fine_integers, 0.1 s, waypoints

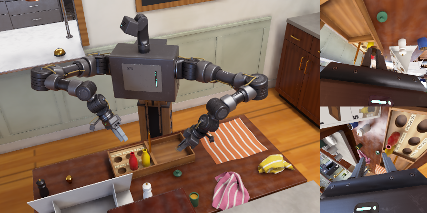R 485 -22 244, 21 58 -79, -58 -58 -58, 49. L 439 249 181, -1 -62 -78, 100 -1 -1, 14. Base. Camera 1634 423 1272, -80 -18 -57, -19 98 -4
48485,-2165,24360,-23255,8482,7,4902,43867,24938,18136,18475,18300,-6475,1356,0,0,0

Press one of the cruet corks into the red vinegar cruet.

48853,-2574,25178,-22186,6973,-1,4902,45090,21896,20484,17350,17226,-7667,1134,-5,0,-5
